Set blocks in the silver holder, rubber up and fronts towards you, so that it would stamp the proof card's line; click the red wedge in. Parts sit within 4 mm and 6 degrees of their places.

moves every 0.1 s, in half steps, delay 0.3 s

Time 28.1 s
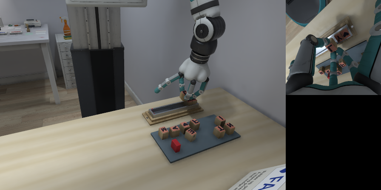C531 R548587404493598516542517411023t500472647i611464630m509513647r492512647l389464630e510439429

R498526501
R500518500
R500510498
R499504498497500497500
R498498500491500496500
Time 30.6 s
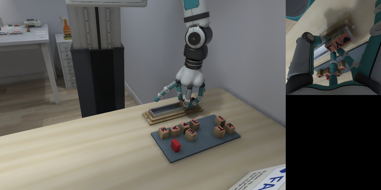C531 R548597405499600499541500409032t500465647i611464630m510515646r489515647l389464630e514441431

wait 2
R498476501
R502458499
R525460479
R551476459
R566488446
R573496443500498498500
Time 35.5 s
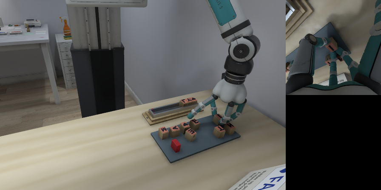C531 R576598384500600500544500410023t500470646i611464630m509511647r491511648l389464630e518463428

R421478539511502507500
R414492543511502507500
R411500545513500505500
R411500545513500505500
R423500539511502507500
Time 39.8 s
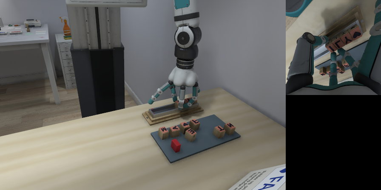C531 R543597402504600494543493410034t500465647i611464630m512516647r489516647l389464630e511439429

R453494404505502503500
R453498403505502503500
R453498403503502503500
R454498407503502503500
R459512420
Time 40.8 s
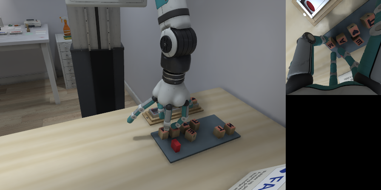C531 R525592365500600500542500409034t500465647i611464630m512516647r489516647l389464630e494444411

R498500501500500500500
R500512502500498500500
R500524502500496500500
R500526502
R500520502
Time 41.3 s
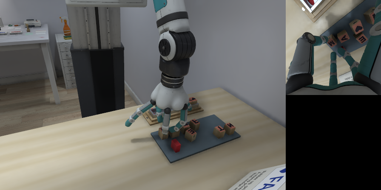C531 R525593364500600500542500409034t500465647i611464630m512516647r489516647l389464630e494445411

R498510501
hold
hold
hold
Rt500504500m498498500r501498500
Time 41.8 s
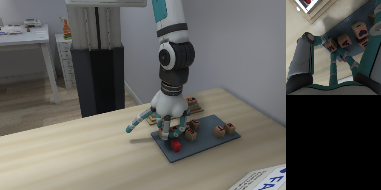C531 R525599364500600500543500410034t500465647i611464630m512516647r489516647l389464630e495450410

hold
Rt500505500r501498500
Rm498498500r501498500
Rm498498500r501498500
Rt500501500m498497500r501498500
Rm498498499r502498500
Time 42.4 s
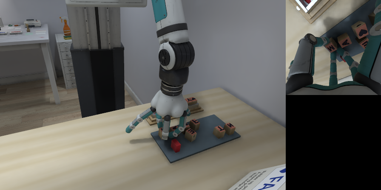C531 R525599364500600500543500410028t500470647i611464630m510514647r490515647l389464630e495450410

Rt500502500m498496498
Rt500503499
Rt500504499m498496498
Rt500505498r501498499
Rm499495498r501497499
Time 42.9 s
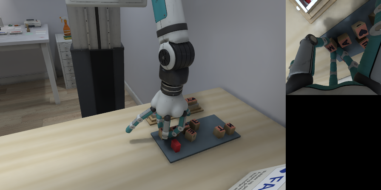C531 R525599364500600500543500410024t500471647i611464630m508512647r491513647l389464630e495450410

R498494501r500496498
R498466501
R501440506
R509440531504500501500
R519458560509500504500
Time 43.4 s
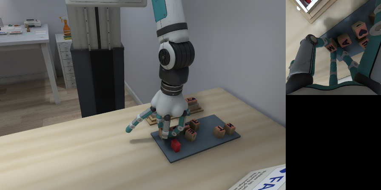C531 R525598364500600500543500410022t500471647i611464630m508512647r491512647l389464630e495449410

R526480580511500505500
R532494590511500505500
R532500592513502507500
R530500589513502507500
R527500578511500505500
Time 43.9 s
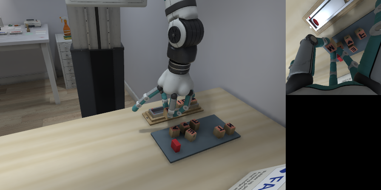C531 R529587375498600505543505410022t500471647i611464630m508511647r491512647l389464630e497438416

R520500562510500502500
R510498535
R501498513
hold
hold
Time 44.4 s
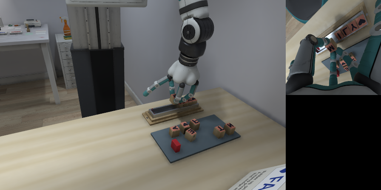C531 R538587399492599515542517411022t500471647i611464630m508511647r491512647l389464630e505437424

R498512501504500499500
R500524502507502497500
R500526500
R498520500
R499510498
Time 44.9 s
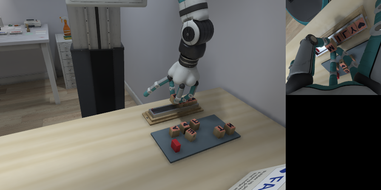C531 R538589399493598518542519411022t500471647i611464630m508511647r491512647l389464630e506438424

R500502498497500497500
R498498500491500496500
R497498503485500492500
R494502507480500491500
R494504509478500491500
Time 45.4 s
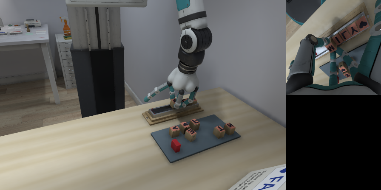C531 R538593399495598517541518411022t500471647i611464630m508511647r491512647l389464630e507442422

R498508508
R501510504
R501510502
R501508504
hold
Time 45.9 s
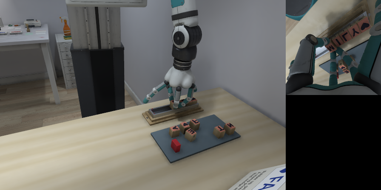C531 R538595400501600503542502409022t500471647i611464630m508511647r491511647l389464630e507439425

hold
Rt500496499m501502500r499502500
Rt500497499
Rt500497499
Rt500495500m502501500r498502500
Rt500496501m503501500
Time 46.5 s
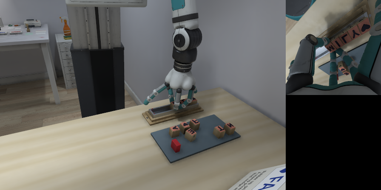C531 R539597400501600503542502409023t500470647i611464630m508511647r491511646l389464630e508440425

Rt500498501
Rm503501500r498502500
Rm502502500
Rm501503500r498502500
Rm501503501r499502501
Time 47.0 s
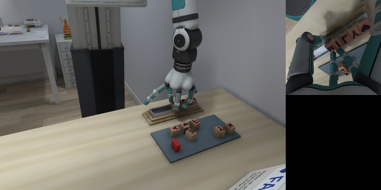C531 R539597400501600503542503409030t500464647i611464630m510513646r489513646l389464630e508440425

Rm500502501
Rr499502501
R498496501r499503501
R498476501m500502501
R498456500500504500500m500501500r500501501
R495454488500522500500t500501500
R491466475500542500500r501499500
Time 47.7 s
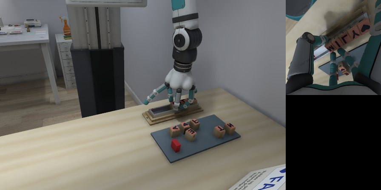C531 R539597400501600503542503409034t500464647i611464630m512516647r488516646l389464630e508440425

R490482463500560500500
R487494458500570502500
R485498457500574502500
R486498456498576501500
R486498456498576501500
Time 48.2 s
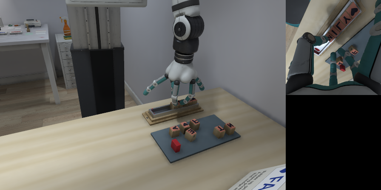C531 R538588395502600503514502401035t500465647i611464630m512517647r488517647l389464630e504434425

R488498456498574501500
R487498458500574502500
R487498458500576502500
R487498460498574501500
R487502460498568501500
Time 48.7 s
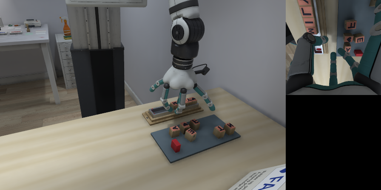C531 R534588382501600501446501416035t500465647i611464630m512517647r488517647l389464630e500436420

R487518458498542500500
R487530458
R492522473
hold
hold
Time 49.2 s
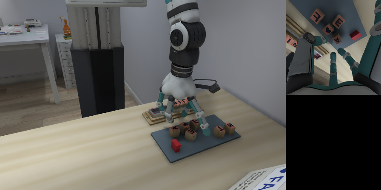C531 R531590371500600500407500463035t500465647i611464630m512517647r488517647l389464630e498441415

R497496503500500500500
R498498501
hold
R498502501
R496516499
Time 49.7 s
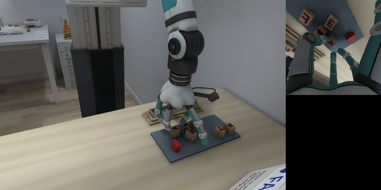C531 R531593367500600500407500463035t500465647i611464630m512517647r488517647l389464630e497445413

R496528499500502500500
R496522499
R494508501
R488498497
R484496496
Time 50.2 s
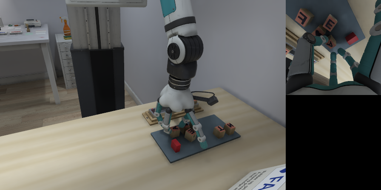C531 R530596367500600500407500464035t500465647i611464630m512517647r488517647l389464630e498448412

R494498501
R503502503
R505504503
R500504502
R498502501
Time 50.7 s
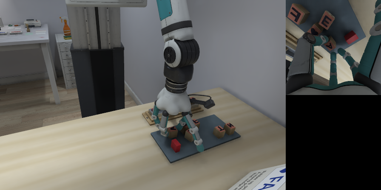C531 R528598366500600500407500464035t500465647i611464630m512517647r488517647l389464630e497449411

hold
hold
Rt500505500m499498500r501498500
hold
Rt500505500m499498500r501498500
Rm499498500r502498500
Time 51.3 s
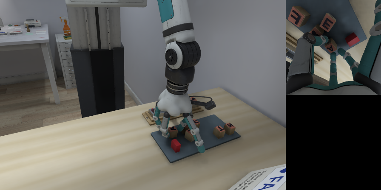C531 R529599366500600500407500464035t500465647i611464630m512517647r488517647l389464630e497450411

Rm499498500
Rm499498500r502498500
Rm499498500r502498500
Rm499498500r502497500
Rt500501499r501498499
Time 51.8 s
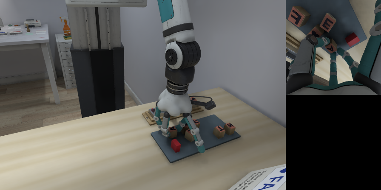C531 R529599366500600500407500464027t500471647i611464630m510514647r490514647l389464630e497450411

Rt500502499m498498500r501498499
Rt500502498m498498499
Rt500503498m498497499r501497498
R498492501t500504498m498496498
R498466501m498495498r501496498
R497438503500496500500t500505499
R499434512500480498500m499496498
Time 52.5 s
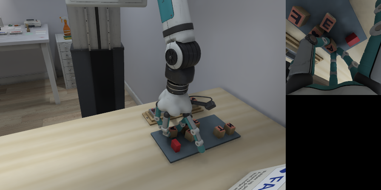C531 R529599366500600500407500464024t500471646i611464630m509513648r491512647l389464630e497450411

R501448523505462497500
R501472531507444497500
R502490535509430498500
R503498540509424498500
R503498540509424496500
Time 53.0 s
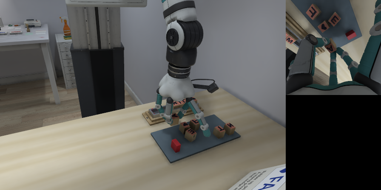C531 R530586369501600501413501450022t500471647i611464630m508512647r491511646l389464630e495439415

R502498542509424496500
R502498542509424496500
R502498542509424496500
R503498540509424496500
R501498537509424498500
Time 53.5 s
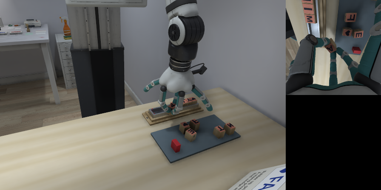C531 R531585379500600509466509406022t500471647i611464630m508512647r491511646l389464630e497437417

R502500535507428497500
R504508544505454497500
R502512550502482499500
R500508535
hold
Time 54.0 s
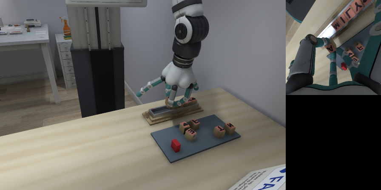C531 R532585390493599515536516408022t500471647i611464630m508512647r491511646l389464630e501436420

hold
hold
R500512502503498495500
R501524502506496491500
R500526502506498493500
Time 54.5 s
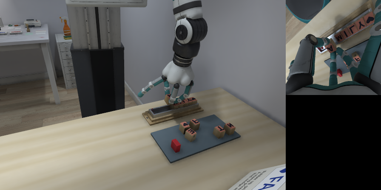C531 R533587397493599515543517411022t500471647i611464630m508512647r491511646l389464630e503436423

R500518500
R500510500
R500502498497500497500
R498500500491500496500
R497498503483500492500
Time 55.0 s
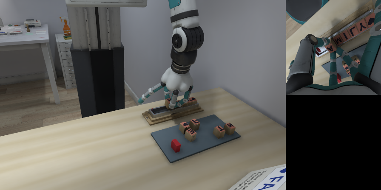C531 R533593397497598519545518413022t500471647i611464630m508512647r491511646l389464630e503441420

R496500507480500491500
R494504509480500491500
R497508505487500493500
R501510504
R501510504
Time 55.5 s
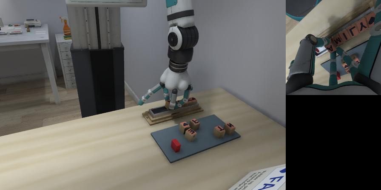C531 R533594397501600508546507411022t500471647i611464630m509512647r491511646l389464630e504438422

R503506505
R501502504
hold
Rt500501500m500500499r500500501
Rr501501501
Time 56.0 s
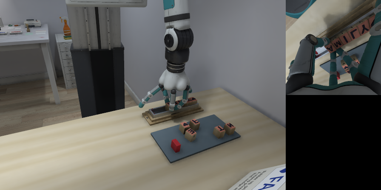C531 R534597398504600503546501411022t500471647i611464630m508512647r491511646l389464630e505439423

Rt500496499m502502500r499502500
Rt500496499r499502500
Rt500496499
Rt500496500m502502500r498502500
Rt500498500m501502500
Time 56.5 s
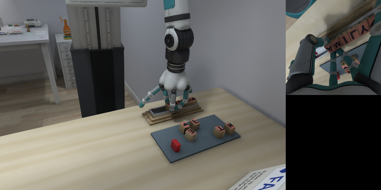C531 R534596398504600503546500411024t500470647i611464630m509513646r492512647l389464630e505439423

Rr498501500
Rr497501500
hold
Rr498502500
Rr499503501
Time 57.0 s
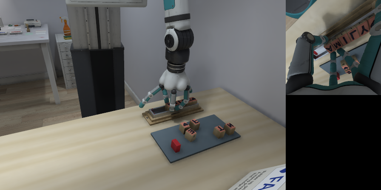C531 R534597398504600503546501411031t500465646i611464630m511515647r490513646l389464630e505439423

hold
Rr500503501
Rr500504501
R498494501r499505501
R498474500
R503456495r500500501
R525460471498496501500m501501500r500498500
R551478442497492505500
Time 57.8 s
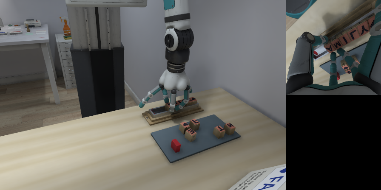C531 R534596398504600503546501411034t500465646i611464630m511515647r488518647l389464630e505439423

R565492427497492505500
R565500425497492505500
R554512437r501499500
R540520454
R518514476498500500500
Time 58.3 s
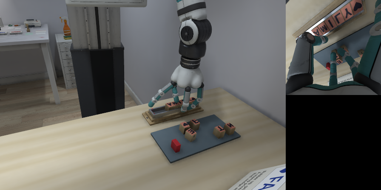C531 R544589387502600501550500413035t500465646i611464630m512516647r487517647l389464630e506439423

R504504493
hold
hold
R500510502500498500500
R500524500
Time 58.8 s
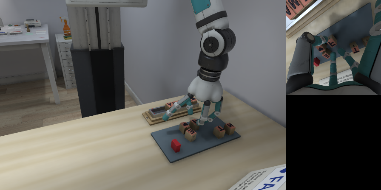C531 R553593376499600500552500414034t500465646i611464630m512516647r488516647l389464630e508450420

R498526501
R498520501
R498510501
hold
hold
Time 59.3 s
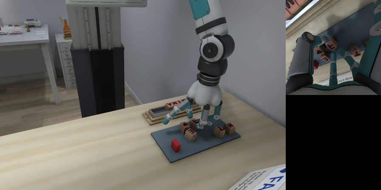C531 R553597376499600500552501415034t500465646i611464630m512516647r488516647l389464630e509453420

R498498501
Rt500503501m499498500r501498500
hold
Rt500504501r501498500
Rt500505500m499498500r502498500
Rm498498500
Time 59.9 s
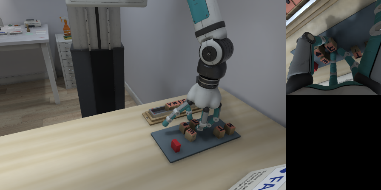C531 R553599376499600500552500415032t500466647i611464630m511516647r489516647l389464630e509455420

Rr502498500
Rm498498500r502497500
Rt500501499m499498500
Rm499497500r502497499
Rm499497499r501497498
Rt500502498m499496498
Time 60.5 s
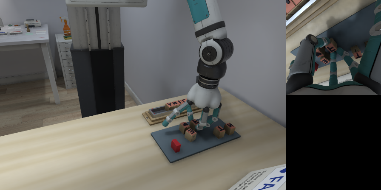C531 R553599376499600500552500415025t500471647i611464630m509513647r491513648l389464630e509455420

Rt500503498m498496498r500498499
Rt500505498r500498499
R498494501t500506498m498497498
R498470501
R495446503
